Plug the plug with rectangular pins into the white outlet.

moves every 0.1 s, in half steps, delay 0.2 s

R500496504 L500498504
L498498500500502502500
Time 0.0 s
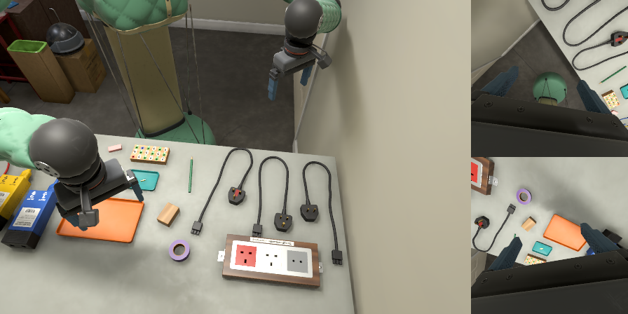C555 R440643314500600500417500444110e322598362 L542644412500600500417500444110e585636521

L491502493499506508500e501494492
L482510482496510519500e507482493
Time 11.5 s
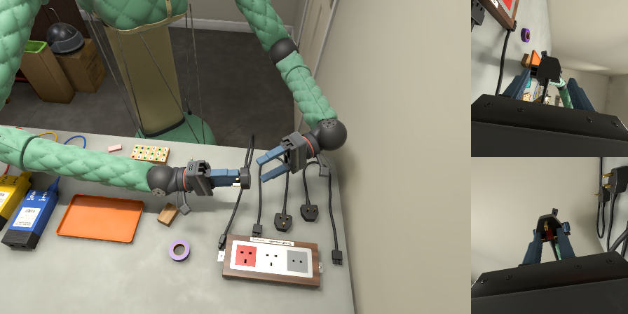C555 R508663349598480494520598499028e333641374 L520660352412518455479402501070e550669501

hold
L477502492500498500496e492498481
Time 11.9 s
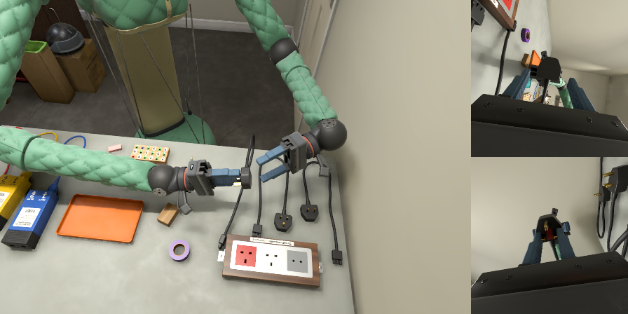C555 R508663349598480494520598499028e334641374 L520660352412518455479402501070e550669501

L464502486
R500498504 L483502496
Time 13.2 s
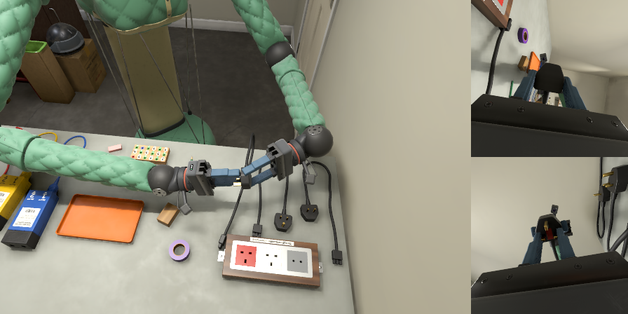C555 R508663349598479494521598499028e333642374 L511662347413518455480402501049e546671498

hold
hold
hold
L500494502
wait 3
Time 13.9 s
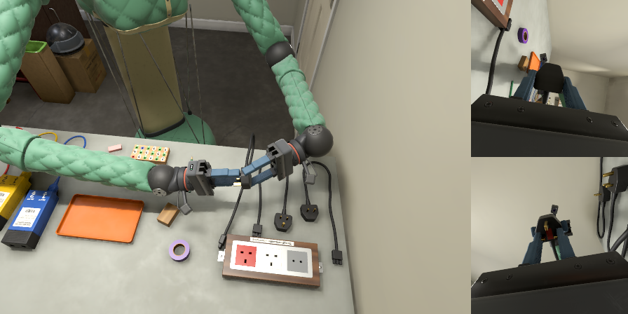C555 R508662349598479494521598499028e333642374 L511662347413518455480402501049e546671498

R500498504500500500518
hold
hold
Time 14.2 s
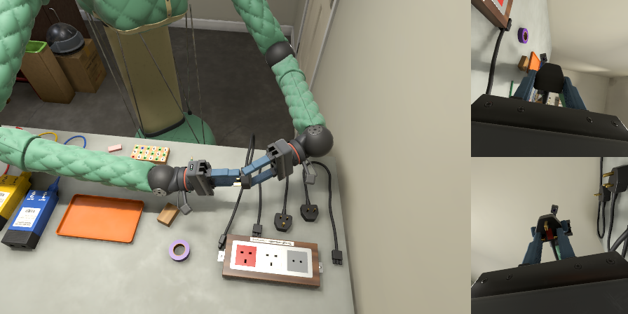C555 R508663349598479494521598499028e333642374 L511662347413518455480402501049e547671497

hold
R484498504
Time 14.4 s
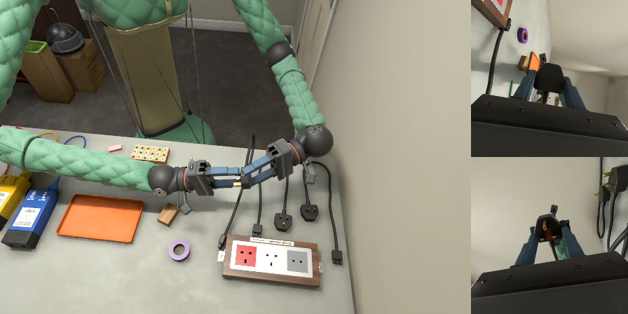C555 R508663349598479494521598499046e334642374 L511662347413518455480402501049e546670497

R456504507
R434500507 L502496498499500494500
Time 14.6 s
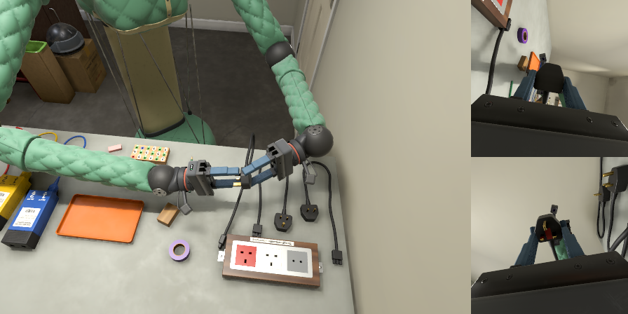C555 R508663350598479494521598499046e334642374 L511662347413518455480402501049e546671497

R428486507 L507498485498500482500
R438476506 L511500473497500474500
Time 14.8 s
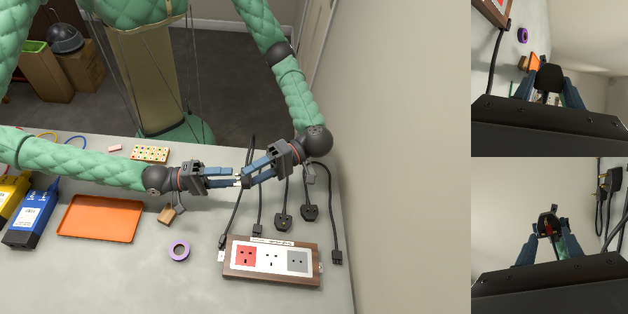C555 R502664350598479494521598499046e330641375 L511662347413518455479402501049e546671497

R454476507 L515504468499500468500
R472482505 L518504464498500464500
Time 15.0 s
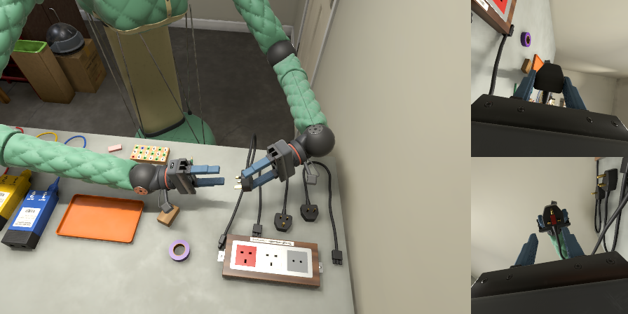C555 R494662350598479494521598499046e322638376 L511662345414525455471404502049e548668496

R488490503 L518502464496500462500
L518502464496500464500
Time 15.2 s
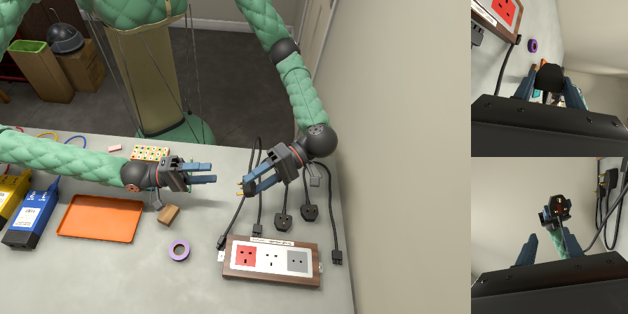C555 R489660351598479494521598499046e317635377 L513663341418535455460409502049e550664492

L518500464498500464500
L518500464498500462500
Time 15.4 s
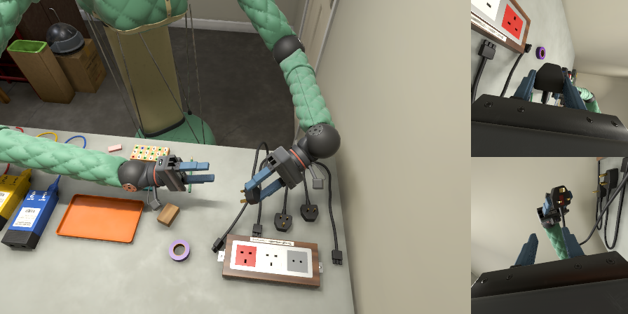C555 R489659351598479494521598499046e316634377 L515664336423545454447415504049e552659488

L518500464496500464500e505448453
L518500464496500464500
